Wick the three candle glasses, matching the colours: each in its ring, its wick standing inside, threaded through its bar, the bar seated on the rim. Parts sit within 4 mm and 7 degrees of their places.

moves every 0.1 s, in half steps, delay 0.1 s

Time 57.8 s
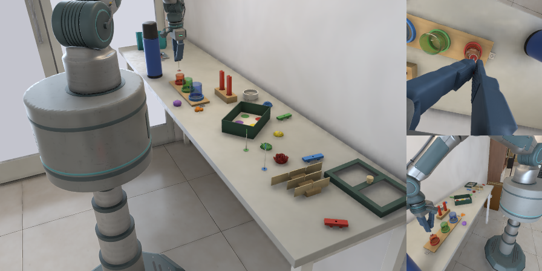C530 R466640667500600500460500592001e444521591

hold
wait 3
R500496494
hold
hold
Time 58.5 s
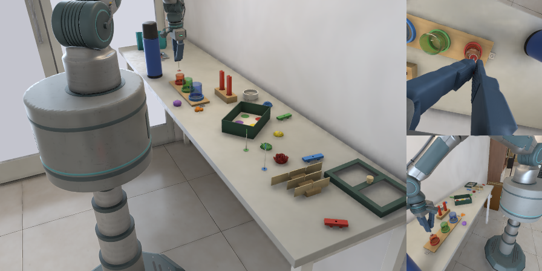C530 R466640667500600500460500592001e445520591

hold
R499508496
R499520496
R499538498
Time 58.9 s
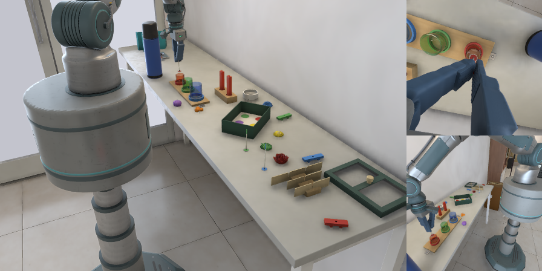C530 R466643667500600500460500592001e445522592

R499550498
R499550496
R499538496
R499524496
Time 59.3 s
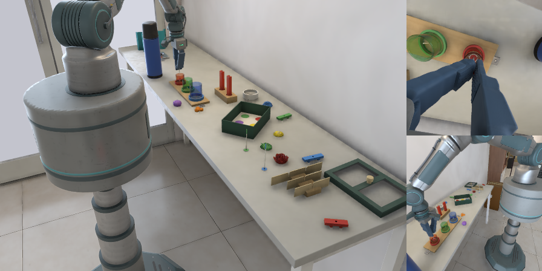C530 R466653667500600500460500592001e445529594

R499518496
hold
hold
hold
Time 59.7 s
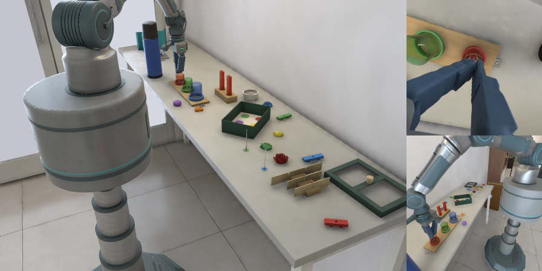C530 R466655667500600500460500592001e446531594

R499498496500500500514
hold
hold
hold
R498490499
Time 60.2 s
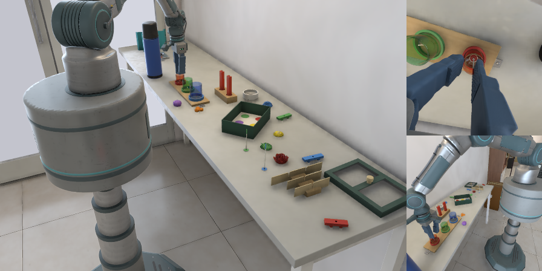C530 R466655667500600500460500592020e446531594

R496478501
R496462501
R498448499
R504446484
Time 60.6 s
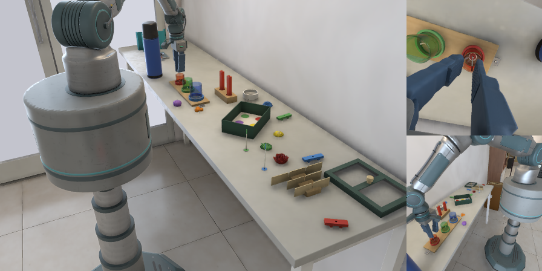C530 R466652667500600500460500592020e445529594

R515454460
R526466434
R536474410
R542482396
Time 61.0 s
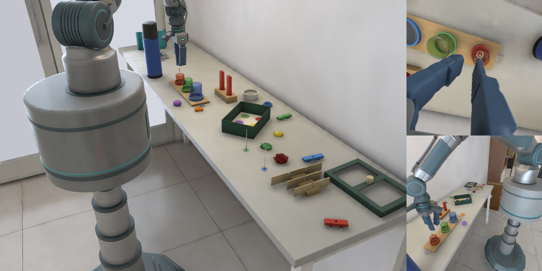C530 R469643660500600500460500592020e447517589

R543488393
R541492394
R541494394
R543494391
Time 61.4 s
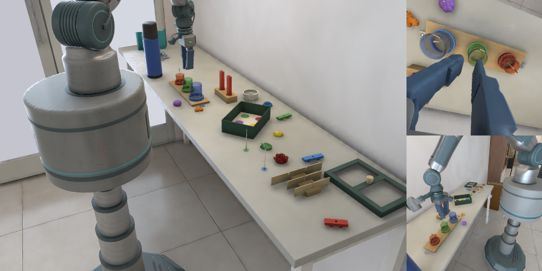C530 R479640636500600501460499592020e455501577

R543496391
R543494393
R543494393
R543496393
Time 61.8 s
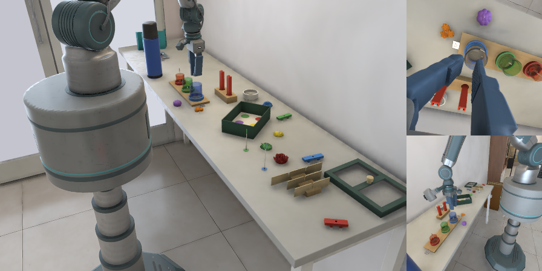C530 R488640616500600501460499592020e460495570

R541496394
R541494394
R543494393
R543496393
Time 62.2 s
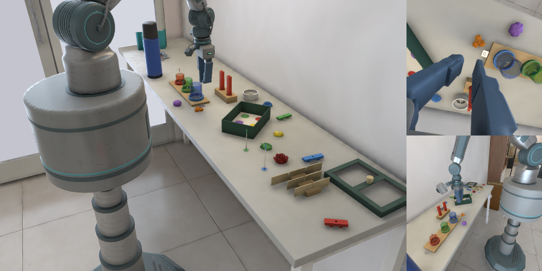C530 R498639592500600501460499592020e470489556

R543496391
R543496391
R543494393
R543496393
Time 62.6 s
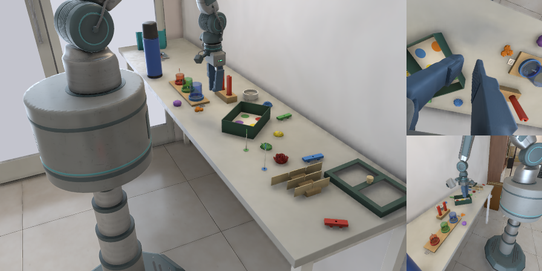C530 R508639569500600501460499592020e478486543

R543496393
R543496393
R543496393
R543498393
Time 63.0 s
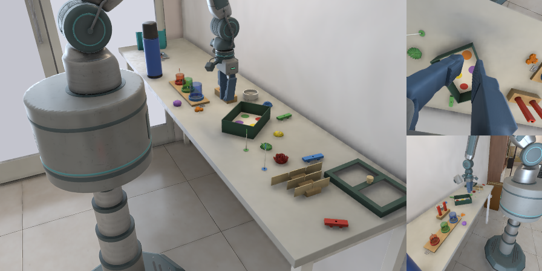C530 R516638550500600501460499592020e484485532

R543500393
R542504398
R540512404
R532518424
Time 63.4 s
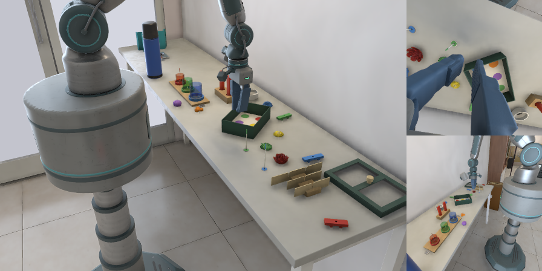C530 R527639526500600501460499592020e491487514

R519524451
R510518478
R502508493
hold
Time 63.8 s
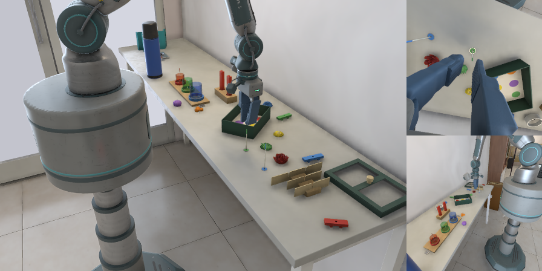C530 R531643516500600501460499592020e495490510

hold
hold
hold
R497498503
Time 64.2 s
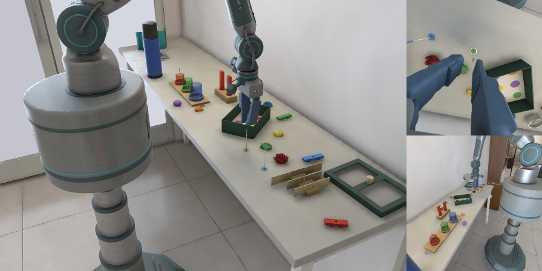C530 R531643516500600500460500592020e495490510

R497500505
hold
hold
hold
R496510501
